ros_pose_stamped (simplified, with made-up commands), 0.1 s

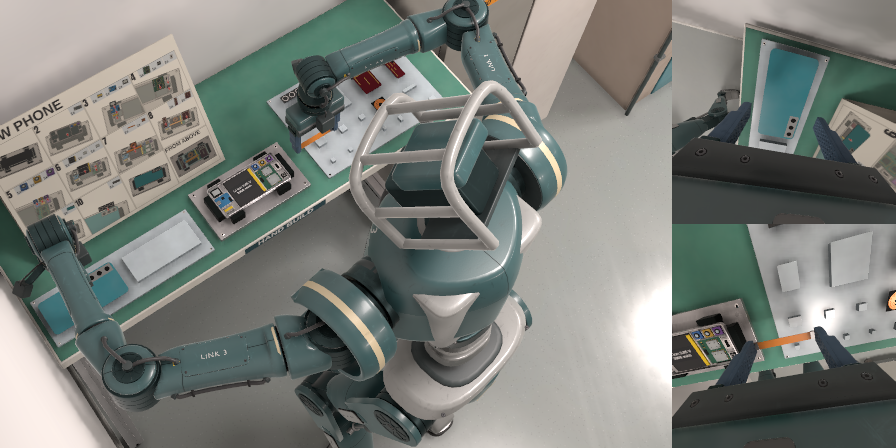R 436 -120 61, -1 -1 -100, -16 -99 1, 81. L 509 432 76, 0 0 -100, 99 -16 0, 88. Base. Camera -268 618 1725, 29 -34 -90, -71 -70 4
right_pose: {position: {x: 0.4359, y: -0.1202, z: 0.0610}, orientation: {x: 0.997, y: -0.078, z: -0.004, w: 0.007}}
right_gripper: {position: 0.0814}
left_pose: {position: {x: 0.5090, y: 0.4325, z: 0.0763}, orientation: {x: -0.760, y: -0.650, z: 0.000, w: 0.000}}
left_gripper: {position: 0.0875}
base: {forward: 0.0000, left: 0.0000, turn_left: 0.000}

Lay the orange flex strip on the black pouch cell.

right_pose: {position: {x: 0.4421, y: -0.0689, z: 0.0609}, orientation: {x: 0.997, y: -0.077, z: -0.003, w: 0.004}}
right_gripper: {position: 0.0766}
left_pose: {position: {x: 0.5090, y: 0.4324, z: 0.0764}, orientation: {x: -0.760, y: -0.650, z: 0.000, w: 0.000}}
